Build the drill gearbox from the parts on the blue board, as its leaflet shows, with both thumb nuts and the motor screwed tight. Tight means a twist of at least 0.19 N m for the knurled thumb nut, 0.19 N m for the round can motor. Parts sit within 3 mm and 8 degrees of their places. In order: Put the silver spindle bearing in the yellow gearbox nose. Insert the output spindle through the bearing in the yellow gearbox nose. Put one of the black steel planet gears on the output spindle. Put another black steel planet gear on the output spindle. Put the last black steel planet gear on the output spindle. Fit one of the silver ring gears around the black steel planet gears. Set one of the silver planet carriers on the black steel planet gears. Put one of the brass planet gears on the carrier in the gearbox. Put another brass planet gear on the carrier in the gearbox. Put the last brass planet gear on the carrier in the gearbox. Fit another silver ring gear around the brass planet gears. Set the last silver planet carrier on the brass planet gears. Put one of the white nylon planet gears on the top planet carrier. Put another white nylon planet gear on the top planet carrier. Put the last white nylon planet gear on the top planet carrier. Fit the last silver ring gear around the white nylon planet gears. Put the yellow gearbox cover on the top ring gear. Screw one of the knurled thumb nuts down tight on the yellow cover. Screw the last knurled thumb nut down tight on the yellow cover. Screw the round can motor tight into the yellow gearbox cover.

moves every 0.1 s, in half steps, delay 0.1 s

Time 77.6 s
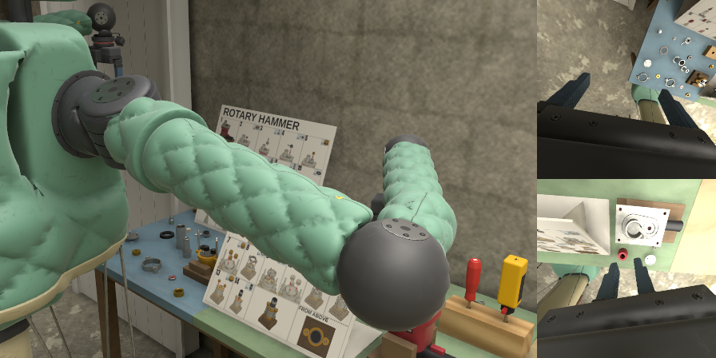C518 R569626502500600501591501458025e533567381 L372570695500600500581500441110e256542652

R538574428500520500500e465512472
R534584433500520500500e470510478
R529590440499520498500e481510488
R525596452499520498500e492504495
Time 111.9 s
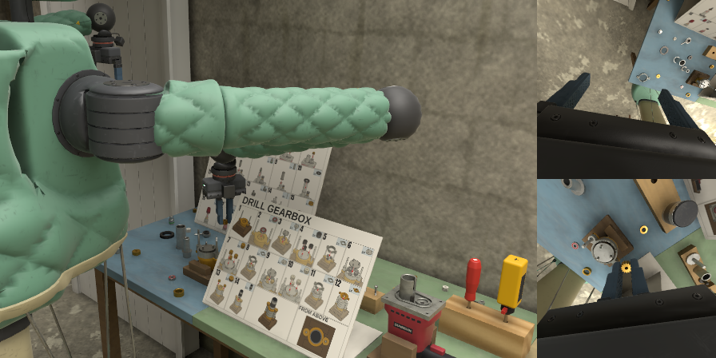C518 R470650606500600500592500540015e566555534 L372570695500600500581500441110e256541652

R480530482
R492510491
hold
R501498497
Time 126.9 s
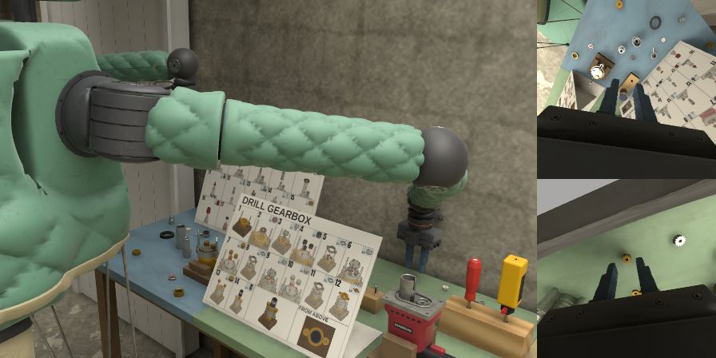C518 R607679600500600500569500427031e576565490 L442595639500600500531500595024e324555682

L470400551
L471410548
L473434540e481470495
L480464526
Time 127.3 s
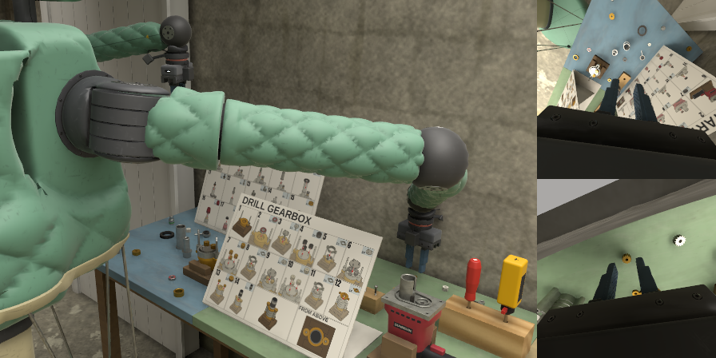C518 R607679600500600500569500427031e576565490 L436575649500600500531500595024e316546681

hold
hold
hold
L497498499
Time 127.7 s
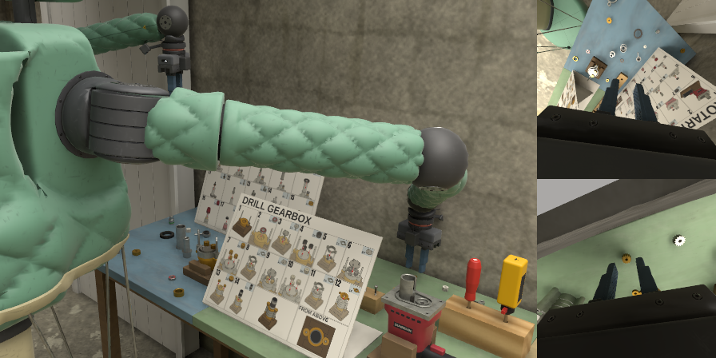C518 R607679600500600500569500427031e576566490 L434571653500600500531500595024e314543680

R496506498
R496524498
R496534498
R497532499e493522535
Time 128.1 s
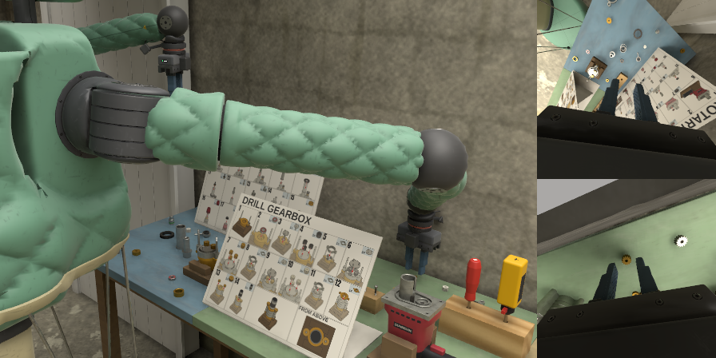C518 R607681600500600500569500427031e576567491 L434571653500600500531500595024e314543680

R497520499
hold
hold
R497494499
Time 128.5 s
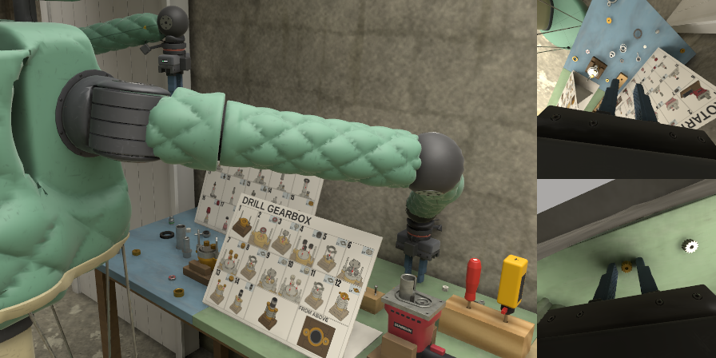C518 R606687600500600500569500427031e575569493 L434571653500600500531500595024e314543680

hold
R497496499500500500469
hold
hold
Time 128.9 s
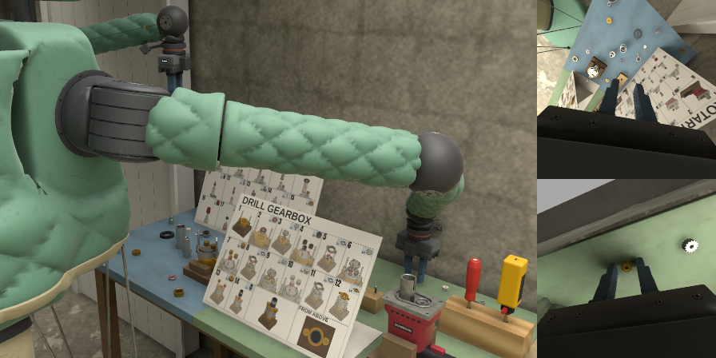C518 R606687600500600500569500427030e575569493 L434571653500600500531500595024e314543680

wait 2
R499496498
R495484499
R483462499
R458442497
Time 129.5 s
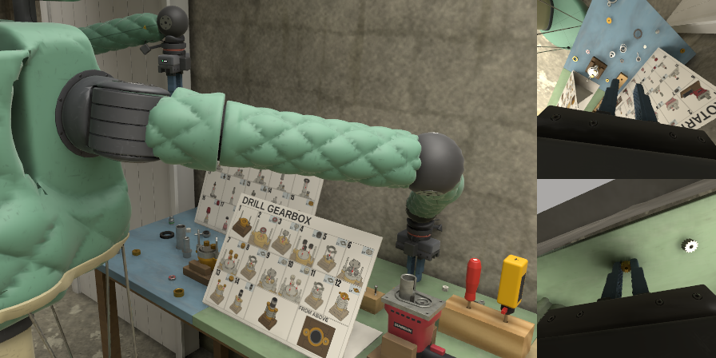C518 R606686600500600500569500427014e575568493 L434571653500600500531500595024e314543680

R427434495
R404436495e504474484
R395440496e504472491
R391446498
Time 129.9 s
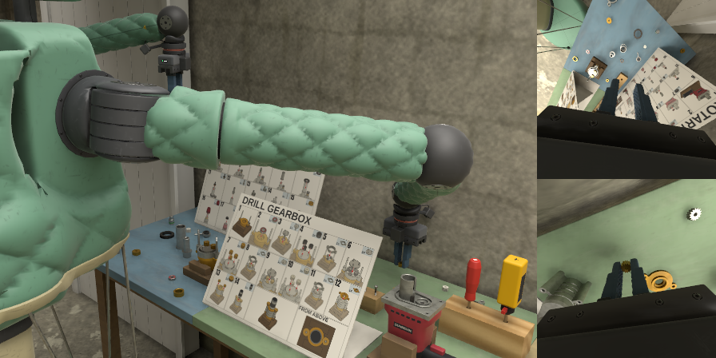C518 R594674599500600500569500427014e576562486 L434571653500600500531500595024e314543680

R392450499
R390450503
R389452506e500488519
R389452509e499488526
